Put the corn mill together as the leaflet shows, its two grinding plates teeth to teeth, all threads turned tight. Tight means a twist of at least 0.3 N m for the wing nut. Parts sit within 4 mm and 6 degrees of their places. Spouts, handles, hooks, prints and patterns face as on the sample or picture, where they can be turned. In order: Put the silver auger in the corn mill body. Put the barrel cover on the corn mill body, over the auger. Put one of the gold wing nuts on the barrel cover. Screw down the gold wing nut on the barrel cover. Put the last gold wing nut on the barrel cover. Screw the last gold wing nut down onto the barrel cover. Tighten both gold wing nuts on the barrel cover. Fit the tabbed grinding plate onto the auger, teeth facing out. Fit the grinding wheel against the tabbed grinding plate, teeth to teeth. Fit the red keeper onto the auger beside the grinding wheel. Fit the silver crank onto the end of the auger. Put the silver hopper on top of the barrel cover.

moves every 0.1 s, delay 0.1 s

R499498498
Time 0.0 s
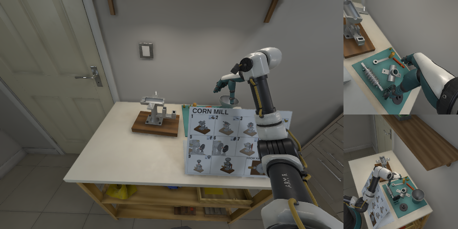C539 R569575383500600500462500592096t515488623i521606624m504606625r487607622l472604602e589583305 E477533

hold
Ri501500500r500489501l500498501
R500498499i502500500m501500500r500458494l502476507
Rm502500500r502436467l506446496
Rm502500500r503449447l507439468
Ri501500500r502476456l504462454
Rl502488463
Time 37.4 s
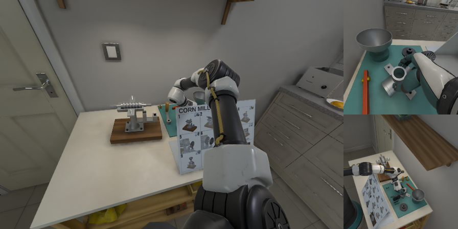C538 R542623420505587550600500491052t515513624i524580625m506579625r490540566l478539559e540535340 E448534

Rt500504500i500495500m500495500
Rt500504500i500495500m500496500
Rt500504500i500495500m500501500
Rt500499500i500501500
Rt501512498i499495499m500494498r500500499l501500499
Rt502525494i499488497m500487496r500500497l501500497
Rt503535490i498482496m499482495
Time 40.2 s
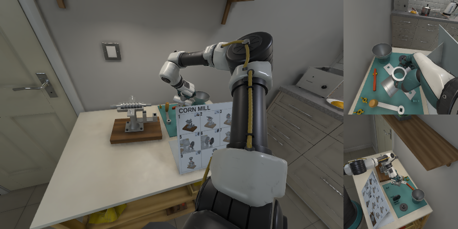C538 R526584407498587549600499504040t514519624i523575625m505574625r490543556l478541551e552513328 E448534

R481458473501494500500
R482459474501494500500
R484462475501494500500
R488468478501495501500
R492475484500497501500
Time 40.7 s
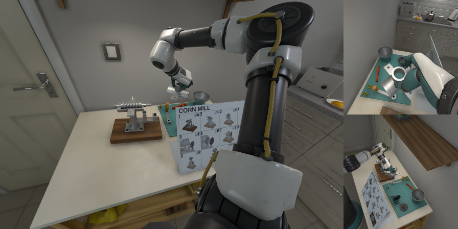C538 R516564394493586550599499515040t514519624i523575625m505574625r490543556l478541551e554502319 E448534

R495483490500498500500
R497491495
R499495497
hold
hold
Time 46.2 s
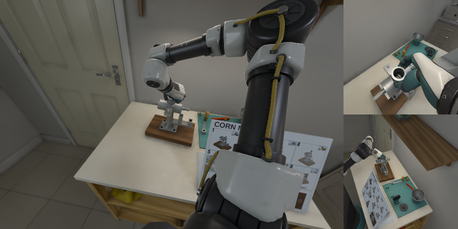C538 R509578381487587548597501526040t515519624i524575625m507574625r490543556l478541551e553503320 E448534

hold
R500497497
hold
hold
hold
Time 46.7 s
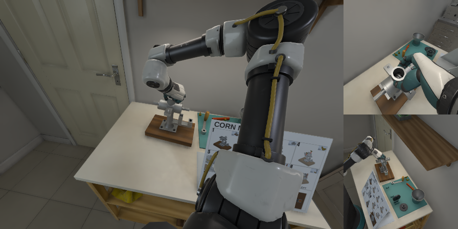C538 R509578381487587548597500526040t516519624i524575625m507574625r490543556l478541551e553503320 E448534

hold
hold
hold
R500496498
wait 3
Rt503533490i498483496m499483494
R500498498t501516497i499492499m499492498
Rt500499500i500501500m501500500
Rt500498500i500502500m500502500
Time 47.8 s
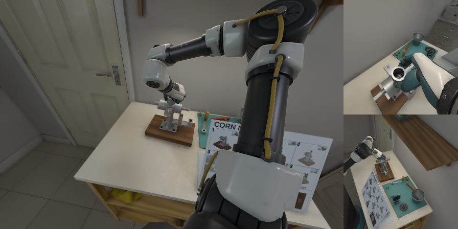C538 R509578381487587548597500526042t515518625i524575625m506574625r490543556l478541551e553503320 E448534

Rt500496500i500504500m500504500
Rt500489500i500511500m500511500r500498502l500499501
Rt500488500i500512500m500512500r500499504l500499503
Rt500492500i500506500m500508500r500497505l501497504
Rt500498500m500502500r500499506l501499506
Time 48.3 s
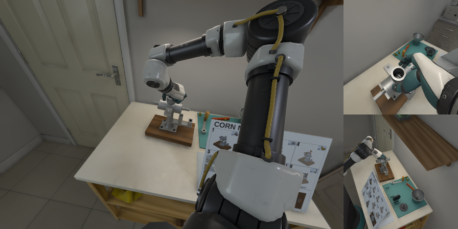C538 R509578382487587548597501526066t515506625i524588626m507587625r490541559l478540554e553503321 E448534

Rt500501500l500500504
Rr500500504l500500502
R500497498l500500502
R500495497r500500502
R500490496
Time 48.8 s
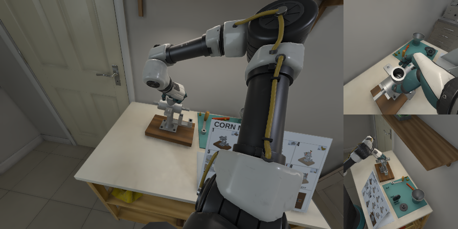C538 R509578381487587548597501526065t515507625i524586626m507587626r490540565l478539559e553503320 E448534

R501485495r500500501
R501482494
R501481494
R501484495
R501488496
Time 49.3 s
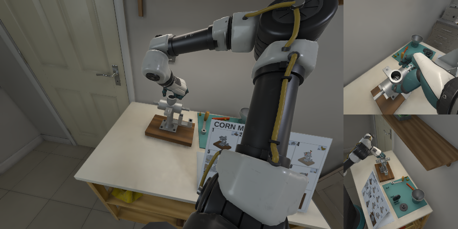C538 R509570379487587548597501526065t515507625i524586626m507587626r490540566l478539559e556500317 E448534

hold
hold
R500498499
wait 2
Rt500498500i499504500m499493498
Rt500492500i496510500m498474487
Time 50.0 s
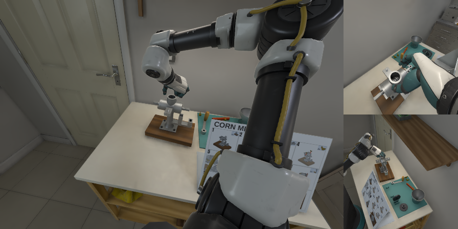C538 R509569379487587548597501526065t515506625i523589626m506582624r490540566l478539559e556500316 E448534

Rt500485499i494516499m499462469
Rt500484498i493515498m500467457
Rt500488498
Rt500494499m501495483
Rm501498493
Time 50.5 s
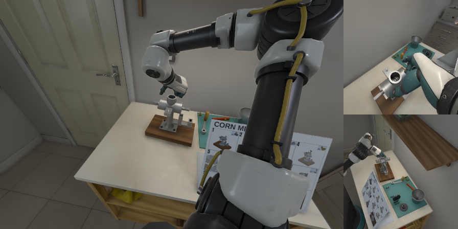C538 R509569379487587548597501526072t515488623i516606624m506544580r490540566l478539559e556500316 E448534

Rm500500495
R499498499t500513502i499494502m500500496
R499498504499499500500t500514502i499488502
R499498512498499499500t500515501i500488501
R500500522497498499500t500509500i500489500
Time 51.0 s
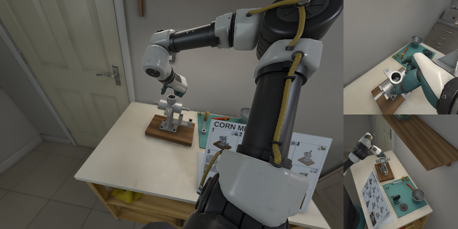C538 R509569382487588547596501526053t515501625i515594626m506543574r490540566l478539559e555500317 E448534

R501503531496497499500t500502499i500497499
R504506538495496499500t500503500i500495500
R508510542494496499500t500505500i500496500
R513515541494496498500t501514500i501487501m500500497r500500498l501500498
R517519537494496497500t500505500i500495500m500500499r499500500l501500500
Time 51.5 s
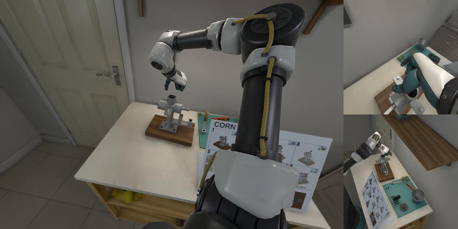C538 R512574402486592536595501533039t515510625i515585626m506543574r490540566l479539559e551507324 E448534

R521522534494495497500t500496500i500502500m500500501r500500501l500500501
R525525530495495497500m500500502r500500501
R529528525495495497500l500500501
R531528520494495496500
R533529516494494496500
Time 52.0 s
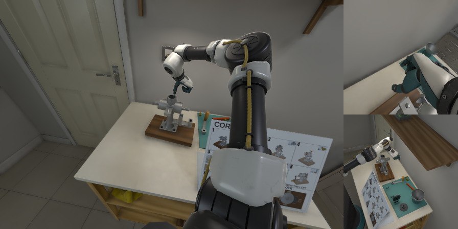C538 R526589417489597523591500541043t515507625i515587626m506543574r490540566l479539560e552519332 E448534

R534530512494494496500
R536531509493494496500
R537530506493494496500
R537530504494494496500
R538529502494494496500
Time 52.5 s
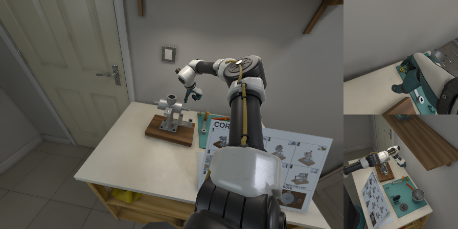C538 R546607422494599509586500552044t515506625i515587626m506543574r490540566l479539560e558532335 E448534

R537527501495494496500
R534524500496494496500
R528519499496495497500
R521512498497497498500
R512506497
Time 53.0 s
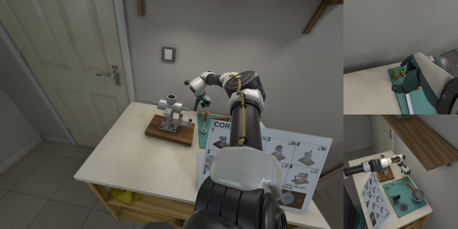C538 R563620423500600500580500560044t515506625i515587626m506543574r490540566l479539560e562541335 E448534

R505501497500499499500
hold
R500498497
R500498497
hold
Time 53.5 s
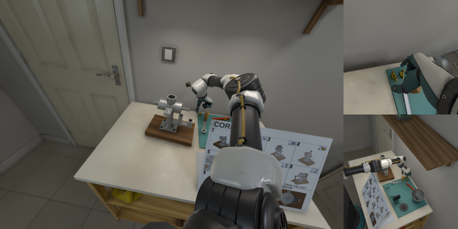C538 R564621423500600500580500560044t515506625i515587626m506543574r490540566l479539560e562542335 E448534

hold
hold
hold
R500497496
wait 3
R501501497t500504500i500496500
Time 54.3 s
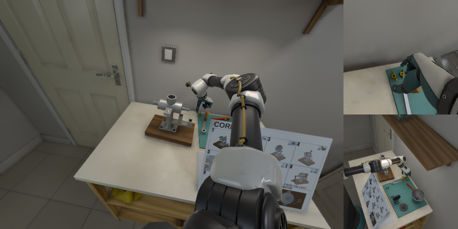C538 R564621423500600500580500560044t515506625i515587626m506543574r490540566l479539560e563541335 E448534

R501505497
R501510497i500496500
R501513497501501500500t500503500i500496500
R501514497t500503500i500496500
R500512497t500503500i500496500
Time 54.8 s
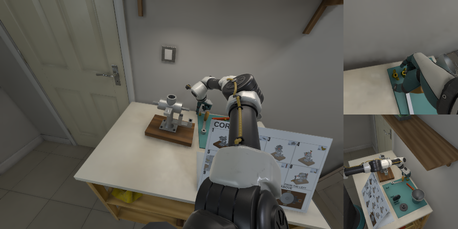C538 R564628423500600500580499560036t515511625i515580626m506543574r490540566l479539560e560543337 E448534

R500508497t500503500i500495500
R500504498t500503500i500495500
Rt500504500i500494500
Rt500504500i500494500
Rt500504500i500494500
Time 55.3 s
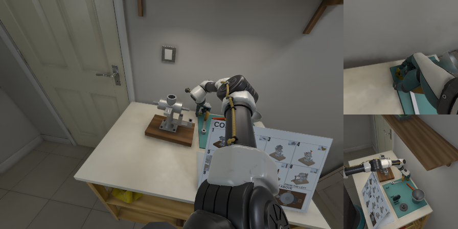C538 R564631423500600500580499560028t515515625i515574626m506543574r490540566l479539560e558544337 E448534

Rt500505500i500494500
Rt500505500i500494500
Rt500505500i500494500
Rt500505500i500494500
Rt500505500i500493500
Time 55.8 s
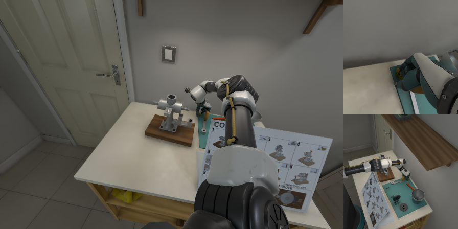C538 R564631423500600500580499560017t515522625i515565626m506543574r490540566l479539560e558544337 E448534

Rt500506500i501493500
Rt500506500i501493500
Rt500506500i501493500
Rt500502499i500497499
Rt500506498i501493497m500500499r500500499l500500499
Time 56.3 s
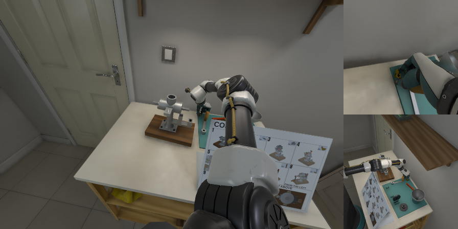C538 R564631423500600501580499560007t515528625i516557627m506543574r490540566l479539560e558544337 E448534

Rt501511497i502489495m500500497r500500497l500500497
Rt501513496i502488495l501500497
Rm500500497r500500497
Rt502513497m500500497r500500497l501501498
Ri502489496m500500497l501501498
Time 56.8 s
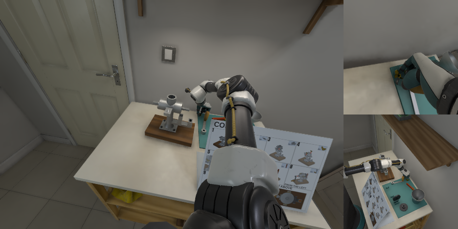C538 R564631423500600500580499560006t514529624i516556625m506544571r490540563l479539557e558544337 E448534

Rm500500497r500500497l500500498
R501494497m500500497r500500497l500500498
R500489496
R499482495500502501500t503512497m500500497r500501497l500501498
R496476494500506501500
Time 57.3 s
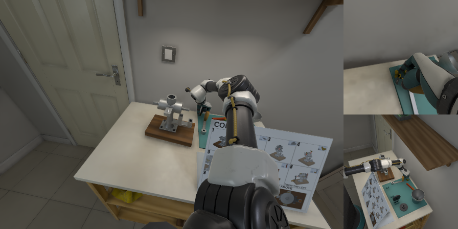C538 R564629422500600500580500559006t514529624i517556625m506544567r490540559l479540553e560543336 E448534

R492471490500511501500m500500497l500501498
R487468486501516502500
R484470482501521502500m500501498r499501499l500501499
R482474478501524503500
R482478475501526503500
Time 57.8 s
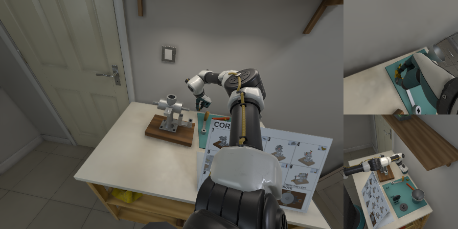C538 R558614417497600503594502535006t515529624i517556625m506544563r490541556l478541551e559536335 E448534

R483482474501527503500r500502499
R484485473500527504500
R485486473500526504500
R486487474500526504500
R487488477500525504500t503513497
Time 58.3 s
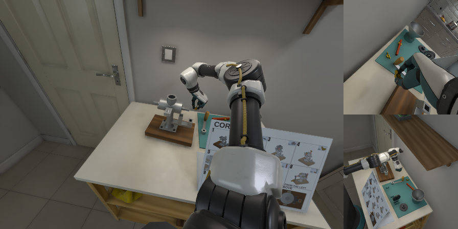C538 R549606405493599507599508487006t515529624i517556625m506545563r490543556l478542551e557531334 E448534

R488489480500523504500
R491491483500519503500
R494493487500514502500
R497495491500509502500
R498497495
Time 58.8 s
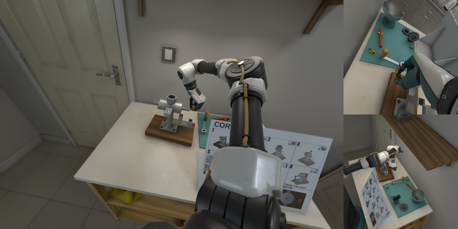C538 R544602397491599511588513454006t516529625i517556625m506545563r490543556l478542551e558530334 E448534

hold
hold
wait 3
R501498499
hold
hold
